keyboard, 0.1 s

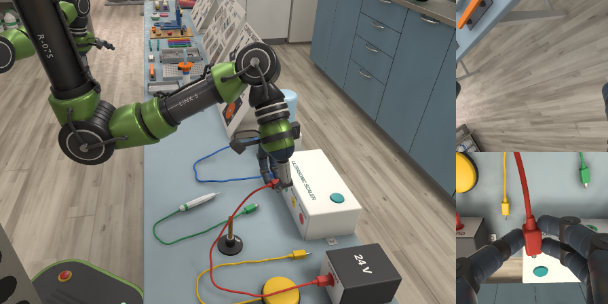R 102 469 550, 10 99 8, -32 -4 95, 10, tips 0 -13 144, 12 13 146, -12 14 146. L -482 515 1294, 21 83 52, -40 56 -73, 126, tips 0 75 145, 12 -74 147, -12 -74 147. Base. Camera 664, 1 58 81, 100 -1 0

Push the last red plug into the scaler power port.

R> d6 f19 s1 e1 x10
